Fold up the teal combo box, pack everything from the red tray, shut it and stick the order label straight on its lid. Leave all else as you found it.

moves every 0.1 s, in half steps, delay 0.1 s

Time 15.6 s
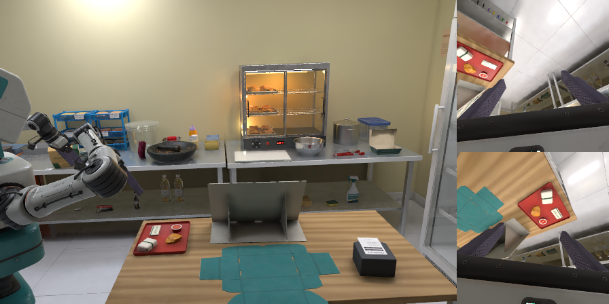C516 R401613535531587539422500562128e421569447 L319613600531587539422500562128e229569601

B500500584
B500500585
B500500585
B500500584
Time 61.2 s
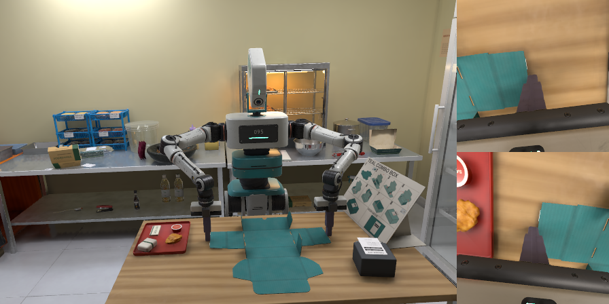C516 R470690564499600500600501502000e426595618 L603690567501600500600499503000e646603625

R517466500 L481466499
R520468499 L477466499
R522472500 L477470499
R517482500 L481482499
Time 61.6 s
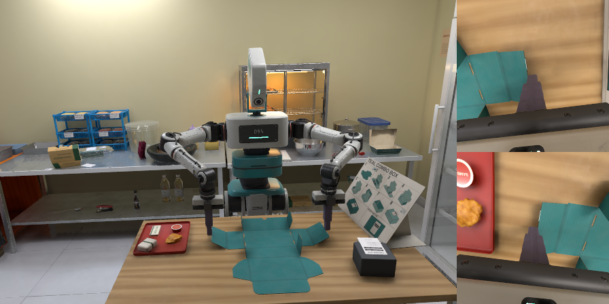C516 R473683564499600500600501502000e426592618 L601683567501600500600499503000e646601624

hold
hold
hold
R485504500 L517504500
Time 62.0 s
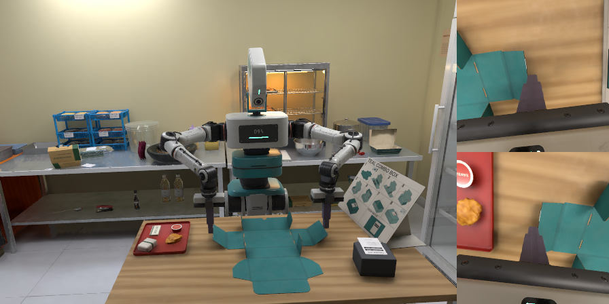C516 R473682564499600500600501502000e426592618 L600682567501600500600499503000e646601624

R466514499 L537514499501502503500
R472544500 L528546500
R494570500e510526491 L506570500e494526498
R507554498 L494554500e491516494
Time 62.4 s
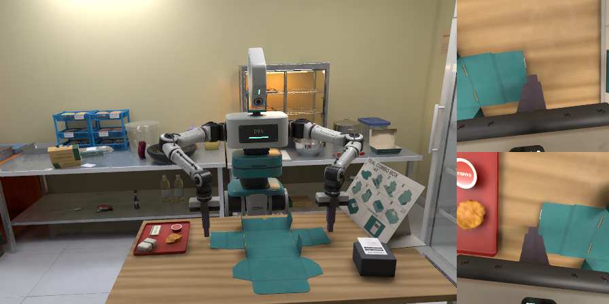C516 R469691564500600500600500502000e425596619 L605691567500600501600500502000e647604625

R511516500499500497500 L490516498499500504500
R513492499499500480500 L486492499499500519500
R515482500502500462500 L483482500498500538500
R523478501500500451500 L476478501497500551500
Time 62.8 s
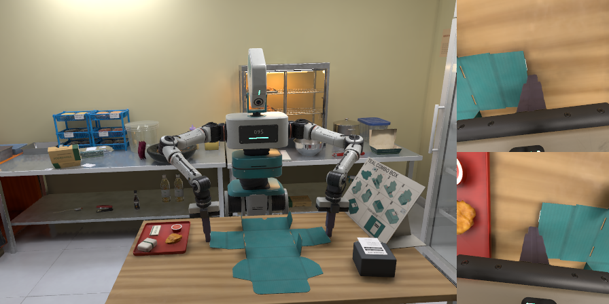C516 R471692564514599501599486502000e421598622 L603692567486599500599514502000e650606629

R534474501500500446500 L466474499499500553500
R547460501500500451500 L453460499500500549500
R558444499500500457500 L441444498498500542500
R560440500501500470500 L441440498499500530500
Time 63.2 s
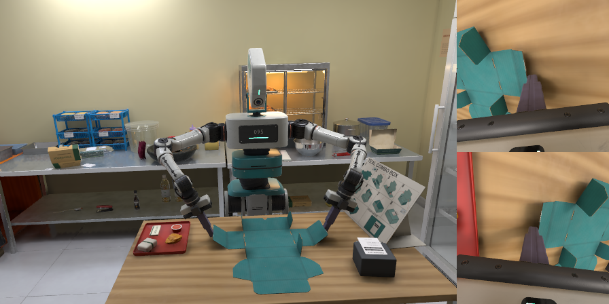C516 R479683564547588501588453502000e415603629 L595683567453588499588547502000e655609635

R553436501500500483500e497482501 L447436499499500519500
R549444502500500489500 L451444498500500511500e497486492
R547456501 L453456499500500506500e495478490
R556464500500500500500 L445464498500500500500e486482480
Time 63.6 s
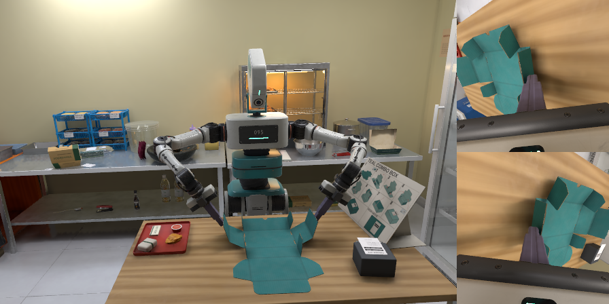C516 R489671565555583501583445501000e416599628 L584671566445583499583555502000e655606634

R566470500500500506500 L434470500500500494500
R577478502499500513500 L423480498501500487500
R581490502500500515500 L419492498500500483500
R579504501500500515500 L421504499500500483500
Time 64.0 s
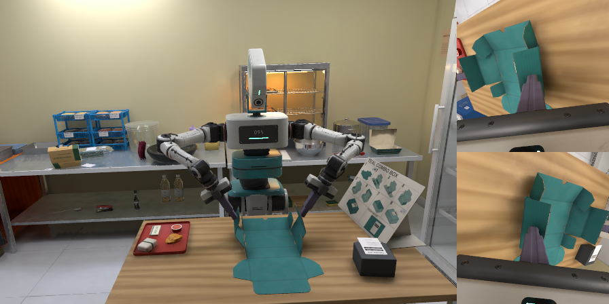C516 R506666565548588501588452501000e424595620 L568666566452588499588548502000e647603625

R566508500499500513500 L434504498501500487500
R527474498499500508500 L476468495500500494500e478476480
R487436490500500504500 L518430486500500494500e496456494
R473432475495500513500 L529434464501500477500
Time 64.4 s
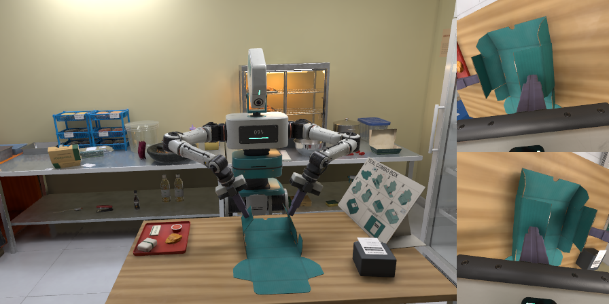C516 R512660564541591500591459501000e430590615 L562659564459591499591541502000e641597620

R476456456491502529500 L521466442500502457510
R487488439487502544500 L510504426500502444508
R497510430484502552515e607456456 L504534424500500444536
R504532431485504544500 L497566441499500463500
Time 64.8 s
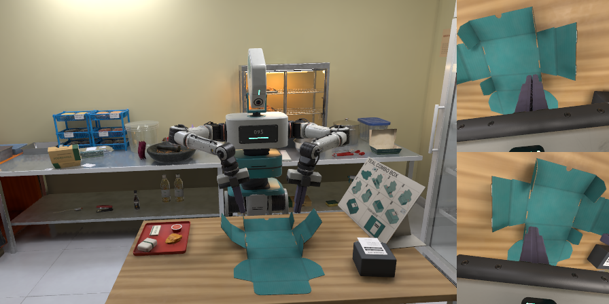C516 R509656552513599491599487503000e445581608 L565658550494600501600506502010e616590608

R503548432489502528536 L496582462
R504568441495500513500 L499560480
R504572450 L501524492
R503548471497500501500
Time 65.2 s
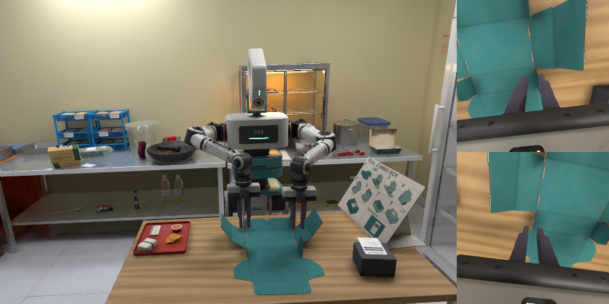C516 R510668539500599487600500502036e460587603 L564670545500600501600500502036e608596606

R500518489
hold
R500502500
hold
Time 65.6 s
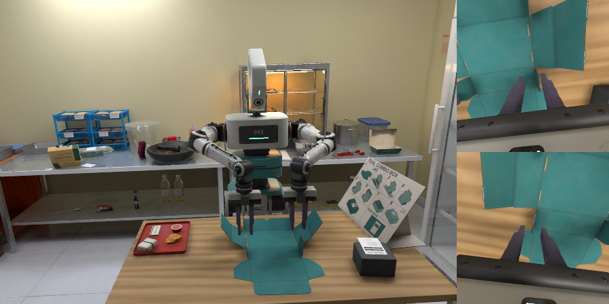C516 R510671538500599486600500502036e462589602 L564670545500600500600500501036e608596606

hold
R506530491500502500500 L505522493
R510562485500504500500 L510544487500502500500e486520497
R510580487e530544495 L508562490e489524500
R503574488498500499464e526538495 L501560496
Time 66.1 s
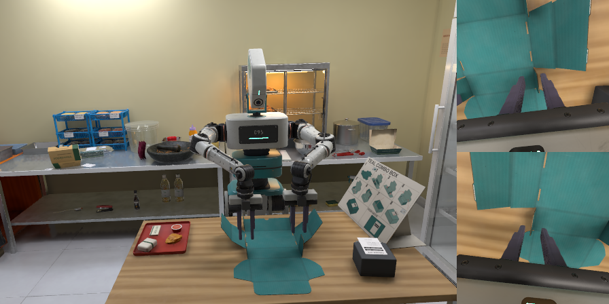C516 R512679536500599487600500500036e466596601 L566676543500600500600500501036e606600606

R500546494498500499500 L499538502
L500512500
hold
hold
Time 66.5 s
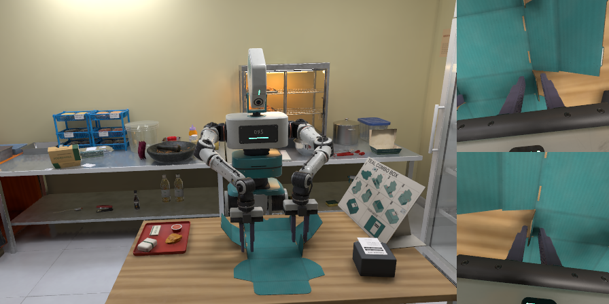C516 R512688535500599486600500500004e468599601 L566683543500600500600500501036e605602606

hold
R498498499498500499500
R498496499485500500500
R499492504471500502500
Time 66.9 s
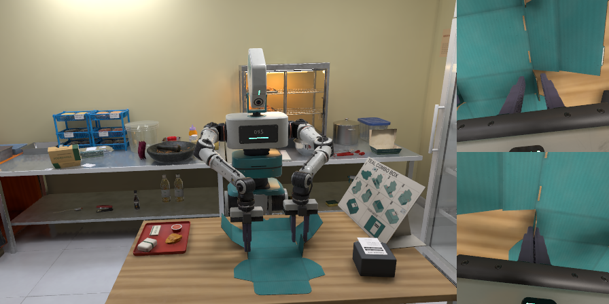C516 R511687534500599484600500500001e465597602 L566683543500600500600500501036e605602606

R501490509468500500500
R500492511468500498500
R500492511468500500500
R499492513468500500500
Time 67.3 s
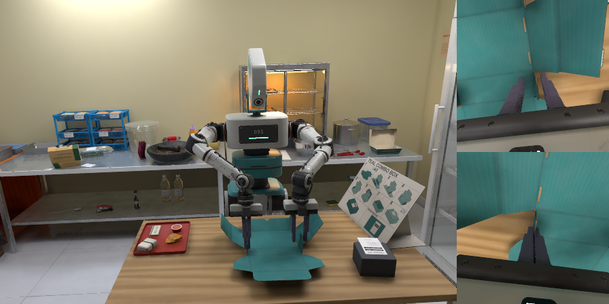C516 R511685536500592460600500500001e456590603 L566683543500600500600500501036e605602606

R499494513468500500500
R499496513468500500500
R499496513468500500500e481526503
R499496513468500500500
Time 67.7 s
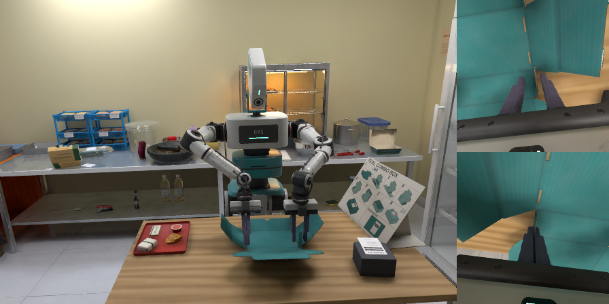C516 R512682539500579438600500500001e452591604 L566683543500600500600500501036e605602606

R499498513468500500500
R500498511470500501500 L500500500500500500464
R500500506482500502500
R499502502496500500500
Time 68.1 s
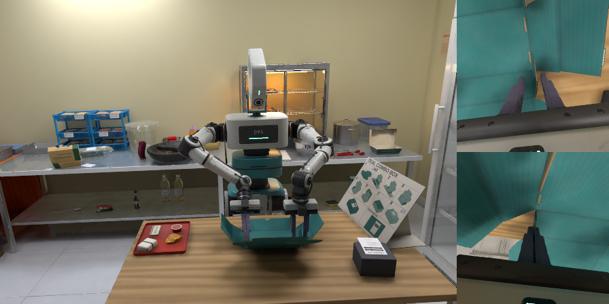C516 R512681542500562421600500500001e451597605 L566683543500600500600500501036e605602606

R498504499
hold
hold
R498504499500500500525
